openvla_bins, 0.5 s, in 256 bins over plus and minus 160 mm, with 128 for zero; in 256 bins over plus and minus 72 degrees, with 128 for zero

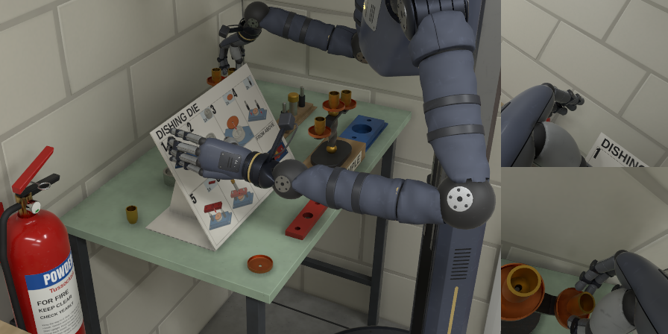R -54 -278 2115, 2 86 51, -63 -39 67, 32, tips 15 23 125, 24 70 126, 7 70 125, -10 40 66, -22 39 59. L -97 -57 1435, -42 -29 86, 89 8 45, 96, tips 15 12 123, 21 -106 124, 4 -106 125, -13 -107 122, -28 -104 102. Base. Camera 989, -2 -86 -51

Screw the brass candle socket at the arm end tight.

128 128 128 126 44 77 85 128 128 128 128 128 128 128 128 128 128 128 128 128 128 128 128 128 128 128 128 128 255 128 128 128 128 128 128 128 128 128 128 128 128 128 128 128 128 128 128
